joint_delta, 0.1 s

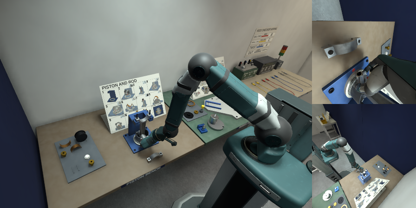R joints 57 56 120 -37 -79, 310 -436 48, -25 -69 -67, 94 0 -35, 18, tips 15 24 124, 16 70 126, 7 44 65. Torso joints 796. Base. Camera 690 140 856, -47 -64 -61, -85 52 10

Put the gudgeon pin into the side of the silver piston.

R500500501499500503t500498500i499502500m500500507 B500500500
